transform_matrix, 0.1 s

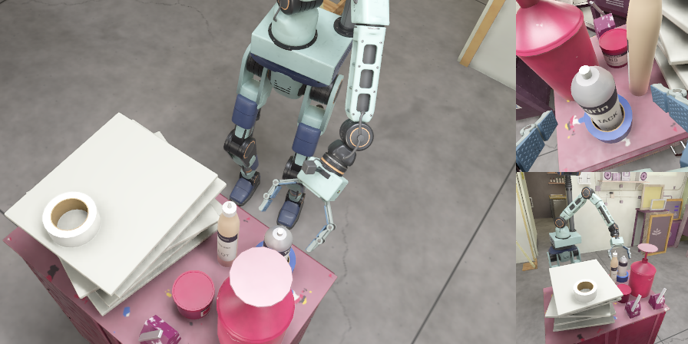R 623 264 158, 74 -21 -64, -28 -96 -1, 138. Camera 1181 398 1259, -51 -20 -84, -46 88 7
matrix: 0.615 -0.277 0.738 0.623 -0.184 -0.961 -0.207 0.264 0.767 -0.008 -0.642 0.158; gripper: 0.138

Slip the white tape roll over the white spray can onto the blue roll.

matrix: 0.608 -0.316 0.728 0.641 -0.208 -0.949 -0.238 0.247 0.766 -0.007 -0.643 0.206
